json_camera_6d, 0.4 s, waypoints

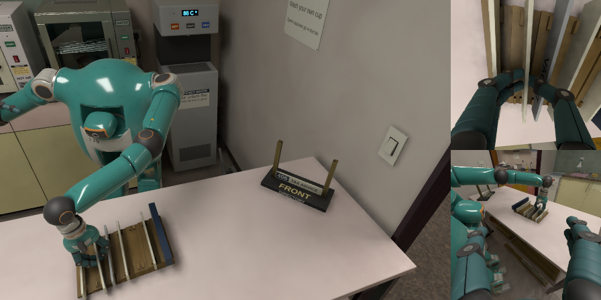R -753 -100 941, 83 53 -14, -45 50 -74, 126, tips 0 -75 146, 12 74 147, -12 74 147. L -384 325 866, 10 75 66, 87 -38 30, 1, tips 0 9 145, 12 -9 146, -12 -9 146. Base. Camera 842, 4 -79 -61
{"right": {"position": [-0.753, -0.100, 0.941], "rotation": [0.324, -0.678, -0.660, -0.448, 0.504, -0.738], "gripper": 0.126, "thumb": [0.000, -0.075, 0.146], "index": [0.012, 0.074, 0.147], "middle": [-0.012, 0.074, 0.147]}, "left": {"position": [-0.384, 0.325, 0.866], "rotation": [-0.474, -0.545, 0.691, 0.875, -0.380, 0.301], "gripper": 0.001, "thumb": [0.000, 0.009, 0.145], "index": [0.012, -0.009, 0.146], "middle": [-0.012, -0.009, 0.146]}, "base": [0.000, 0.000, 0.000]}

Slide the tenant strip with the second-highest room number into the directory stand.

{"right": {"position": [-0.753, -0.100, 0.941], "rotation": [0.324, -0.679, -0.659, -0.448, 0.504, -0.739], "gripper": 0.126, "thumb": [0.000, -0.075, 0.146], "index": [0.012, 0.074, 0.147], "middle": [-0.012, 0.074, 0.147]}, "left": {"position": [-0.373, 0.294, 0.843], "rotation": [-0.463, -0.547, 0.697, 0.881, -0.372, 0.293], "gripper": 0.000, "thumb": [0.000, -0.013, 0.133], "index": [0.012, 0.009, 0.138], "middle": [-0.012, 0.007, 0.138]}, "base": [0.000, 0.000, 0.000]}
